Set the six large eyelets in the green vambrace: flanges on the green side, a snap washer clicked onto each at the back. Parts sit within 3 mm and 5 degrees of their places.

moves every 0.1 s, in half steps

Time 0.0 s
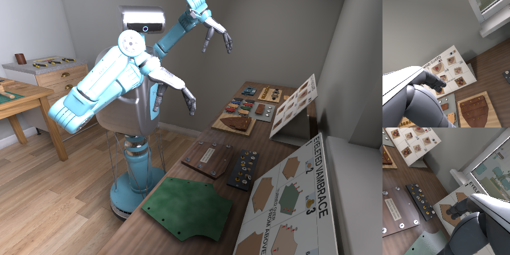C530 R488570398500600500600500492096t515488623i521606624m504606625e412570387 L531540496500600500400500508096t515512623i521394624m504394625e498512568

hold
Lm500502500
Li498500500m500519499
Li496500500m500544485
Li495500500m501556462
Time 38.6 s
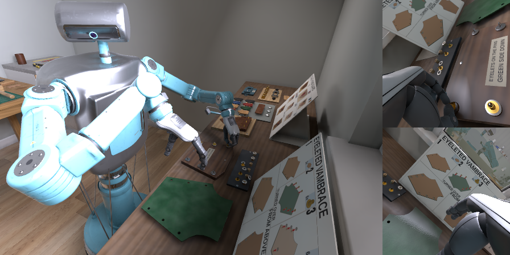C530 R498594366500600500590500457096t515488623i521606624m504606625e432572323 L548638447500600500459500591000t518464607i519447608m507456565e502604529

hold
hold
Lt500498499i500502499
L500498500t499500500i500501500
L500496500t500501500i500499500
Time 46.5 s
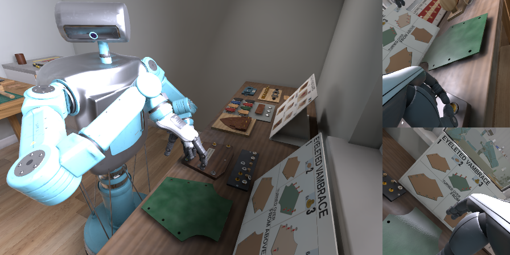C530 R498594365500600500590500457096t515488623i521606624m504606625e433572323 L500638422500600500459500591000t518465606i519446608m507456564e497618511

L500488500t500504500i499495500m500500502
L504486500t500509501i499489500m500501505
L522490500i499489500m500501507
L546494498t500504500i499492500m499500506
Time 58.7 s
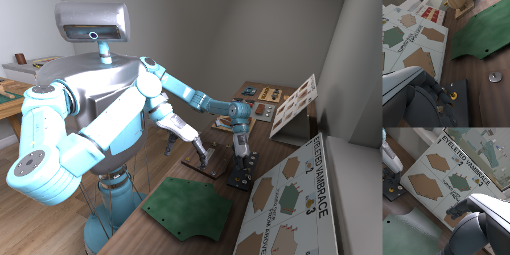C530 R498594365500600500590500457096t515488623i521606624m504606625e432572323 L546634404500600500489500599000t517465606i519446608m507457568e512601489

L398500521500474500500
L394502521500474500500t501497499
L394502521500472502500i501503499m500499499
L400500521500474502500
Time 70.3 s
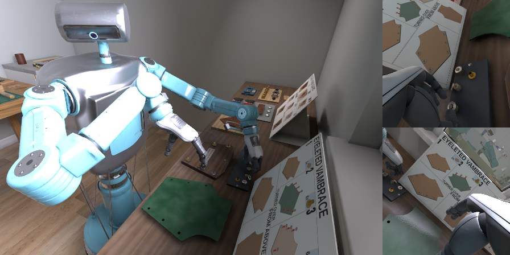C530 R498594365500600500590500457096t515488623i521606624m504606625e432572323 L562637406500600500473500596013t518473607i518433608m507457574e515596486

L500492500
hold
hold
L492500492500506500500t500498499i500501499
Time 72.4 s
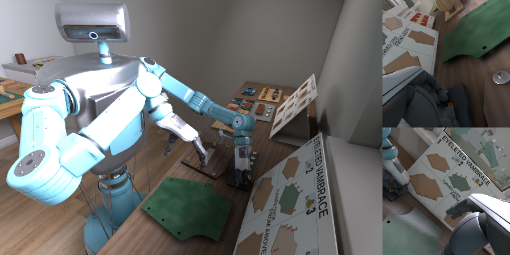C530 R498594365500600500590500457096t515488623i521606624m504606625e433572323 L548642394500600500503500600004t517467607i518440608m507456574e512598477

Li500505500
Li501506500
Li501505500
Lt500499500i501506499
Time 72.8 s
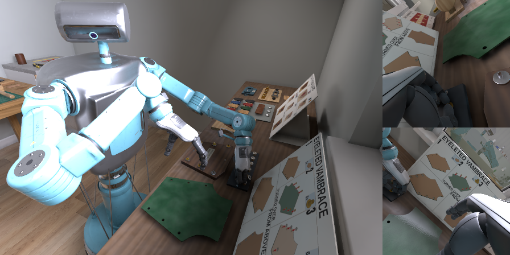C530 R498594365500600500590500457096t515488623i521606624m504606625e432572323 L548642394500600500503500600000t517464607i519445609m507456574e512598477

Lt500502499i500501499
Lt500499498i500502498m500500497
Lt501500498i500500498
Lt500497499i500502499m500500497
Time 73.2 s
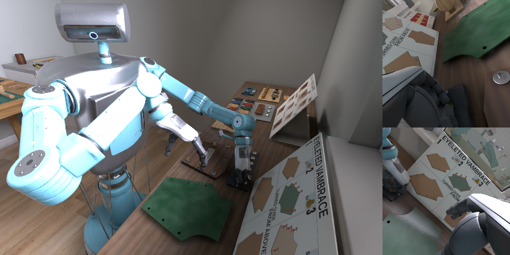C530 R498594365500600500590500457096t515488623i521606624m504606625e432572323 L548642394500600500503500600000t518465605i519446607m507456572e512598477

Lm500500497
Lt500498500
Lm500500498
hold
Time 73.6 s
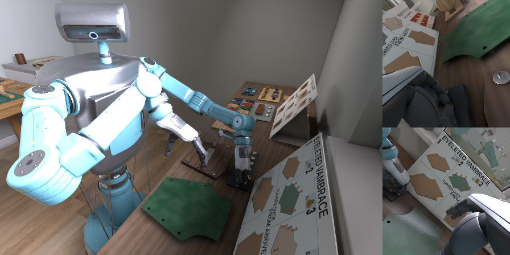C530 R498594365500600500590500457096t515488623i521606624m504606625e433572323 L548642394500600500503500600000t517465606i519446608m507456569e512598477

L500496500
L500492500
L502486500
L500482502
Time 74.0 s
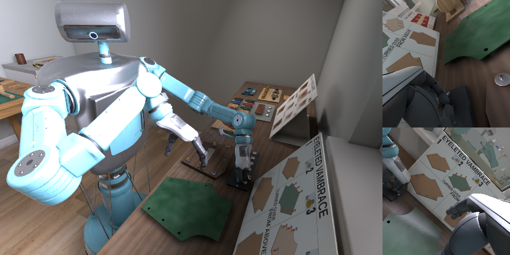C530 R498594365500600500590500457096t515488623i521606624m504606625e433572323 L548640394500600500503500600000t517465606i519446608m507456569e512597477

L488470504500498500500
L476462506500494500500
L460472510500484500500
L448488514500472500500
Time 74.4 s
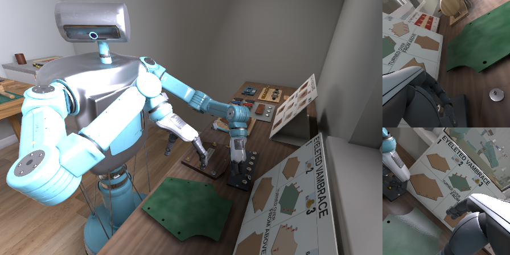C530 R498594365500600500590500457096t515488623i521606624m504606625e432572323 L542634396500600500495500600000t517465606i519446608m507456569e513598482

L444498516500466500500
L444502516500466502500t501497499m500500499
L444502516500466502500i501503499m500500498e488524532
L446502514500466500500t501496498e488522526
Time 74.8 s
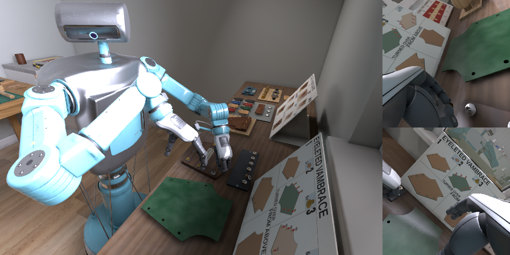C530 R498594365500600500590500457096t515488623i521606624m504606625e432572323 L530634400500600500470500595000t518465606i519446608m507456568e511604490

L458502512500474500500m500500497
L474502506498482502500i500504498
L488504502
L496508500t500497499i500503499
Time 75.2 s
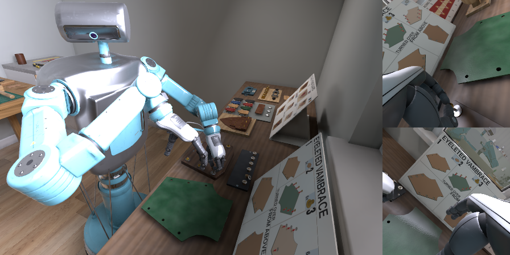C530 R498594365500600500590500457096t515488623i521606624m504606625e433572323 L525634401500600499459501591000t518465606i519446608m507456565e509608493

L500506500502500500500m500500501
Lm500500502
hold
hold
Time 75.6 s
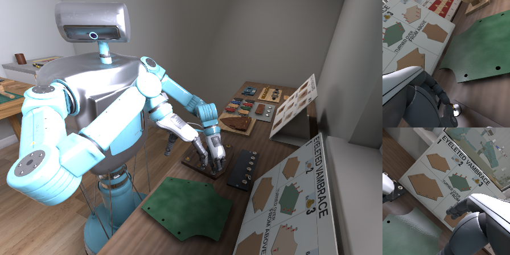C530 R498594365500600500590500457096t515488623i521606624m504606625e433572323 L525635401500600500459500591000t518465606i519446609m507456567e508608492

L500504500
L500508498
L498510498
L498512500
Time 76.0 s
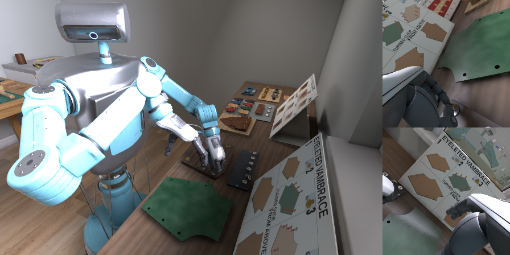C530 R498594365500600500590500457096t515488623i521606624m504606625e433572323 L525637401500600500459500591000t518464606i519446609m507456567e508608492

L500512500
L500510500
hold
L500502500
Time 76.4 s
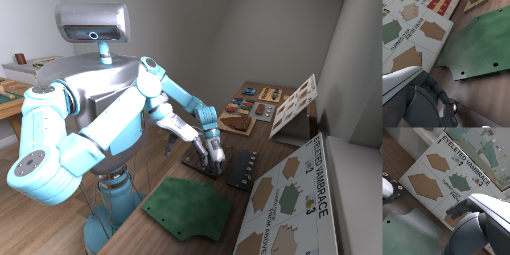C530 R498594365500600500590500457096t515488623i521606624m504606625e433572323 L525638401500600500459500591000t517464606i519446609m507456567e508609493

hold
hold
hold
R506506498 L500498500t500499499i500501499
R512514494500500502500 L500496500t499500500i500501500
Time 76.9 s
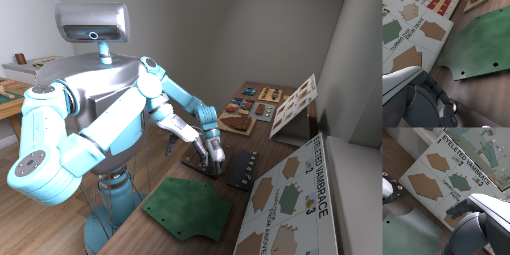C530 R499595365500600500590500457096t515488623i521606624m504606625e433572323 L525638401500600500459500591000t517465606i519446609m507456567e508609493

R518522492502500504500 L500492500t500501500i500499500
R522526490502500504500 L500490500t500502500i500498500
R522528490502500504500 L500484500t501503500i500497500
R524528490502500504500 L500476500t500507501i499490500m500500502
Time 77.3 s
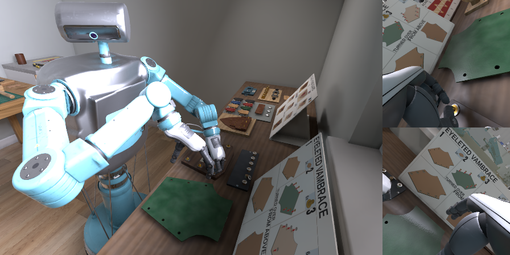C530 R503600363496600501590504457096t515488623i521606624m504606625e433574324 L525635401500600500459500591002t518467606i519444609m507456567e508608492

R524528490502500504500 L500456502t500509501i499488499m500501505
R524528490502500504500 L502440510500502500500t500506501i499491499m499500506
R524528490 L504436538498504500500t500502499m499500505
R524528490502500502500 L509442568496506498500
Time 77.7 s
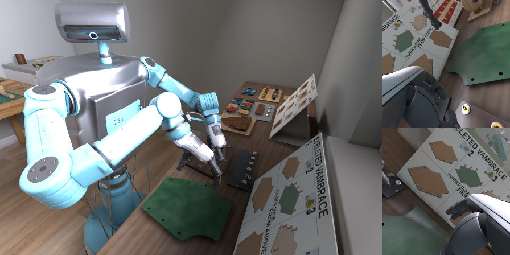C530 R508606361494600503590507457096t515488623i521606624m504606625e434577325 L526623406500600499461501592013t518473607i518434608m506456573e511604494

R522528490502500504500 L513454590496506498500t500499499
R522528490502500504500 L513466598496506500500
R524530490502500504500 L513472602496508500500
R524528490502500504500 L513474602496508498500
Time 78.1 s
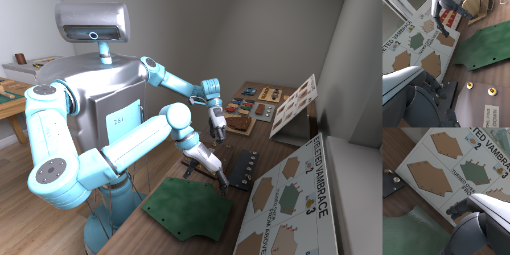C530 R512612359491599504590510457096t515488623i521606624m504606625e436579327 L528617424502600496465505593013t518473606i518433608m506456574e511601513

R524528490 L515474602496508498500
R524528490502500502500 L513474602496508500500
R522530490502500504500 L513472602494508500500
R522530490502500504500 L513472602494506500500
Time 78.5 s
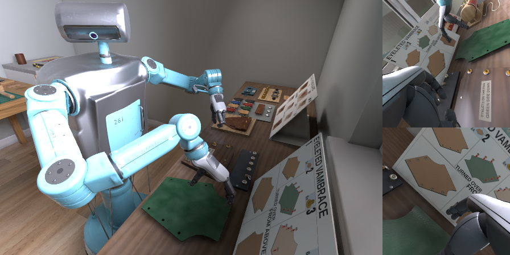C530 R517619356487599506589514457096t515488623i521606624m504606625e438581329 L532610448503600490471510595013t518473606i518433608m506456574e505594535

R518532492 L515472602496506498500
R514532494500500502500 L513474600496508498500
R510534494e502506506 L513474598496508500500e441412582
R506534498e500506504 L513476594496506500500e439384575
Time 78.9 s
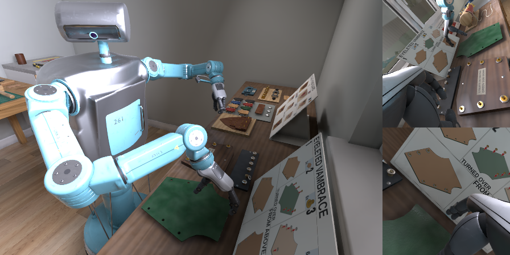C530 R520626355486599506589516457096t515488623i521606624m504606625e440583330 L535604469503599487476514596013t518473606i518433608m506456574e493579555

R502528498500500500500 L509478576496506500500e446352552
R500522500 L506484552498506500500e462358526
L506488532e476410508
R500504500 L502496514500500500500e490468502
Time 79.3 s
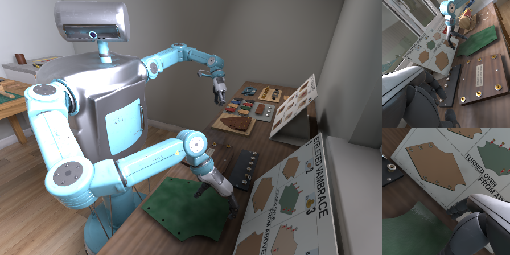C530 R520629355486599506589516457096t515488623i521606624m504606625e439585331 L536601478503599485479515597013t518473606i518433608m506456574e485553562

R500502500
L500500500
hold
hold
R500514500
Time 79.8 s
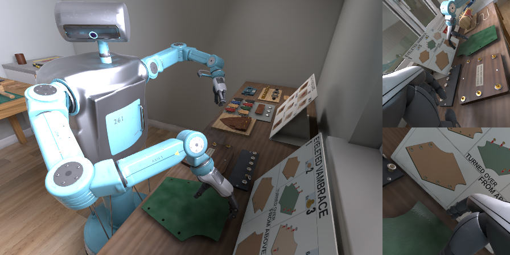C530 R520630355486599506589516457096t515488623i521606624m504606625e439585331 L537601479503599485479515596013t518473606i518433608m506456574e484553562

R500528500
R498532500
R498526502
R494518502
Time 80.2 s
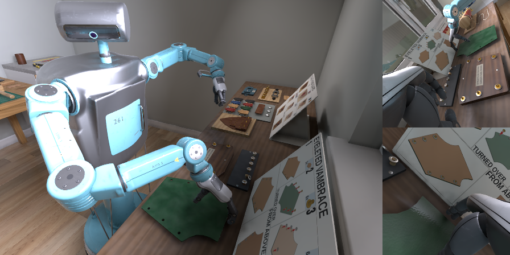C530 R520636355486599506589516457096t515488623i521606624m504606625e438588331 L536601479503599485479515597013t518473606i518433608m506456574e484553562

R490510506
R476504510
R464500516
R456500518
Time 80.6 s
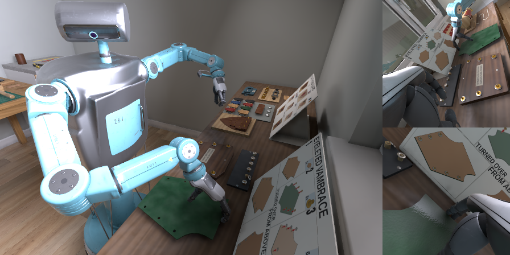C530 R515636357486599506589515457096t515488623i521606624m504607625e435589330 L537601479503599485479515597013t518473606i518433608m506456574e484553562

R456500520
R460500518
R468500516
R482496508
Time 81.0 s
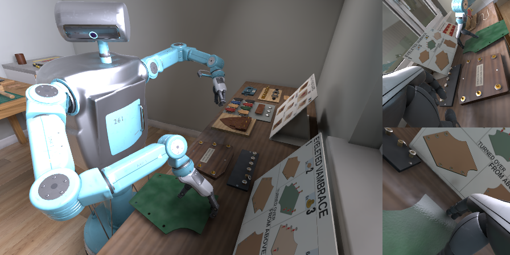C530 R507636361486599506589515457096t515488623i521606624m504607625e431591328 L536601479503599485479515597013t518473606i518433608m506456574e484553562

R494484504
R500462500
R500442498500500498500e508470490
R496434492496500490500
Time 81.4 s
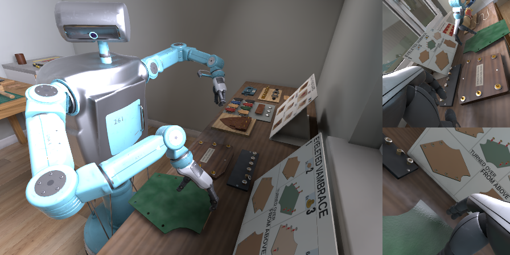C530 R506627361488599506589514457096t515488623i521606624m504607625e432587326 L536601479503599485478515597013t518473606i518433608m506456574e484553562

R492438486492500480500
R490454484488500474500
R490472482486502472500
R488482480486500470500
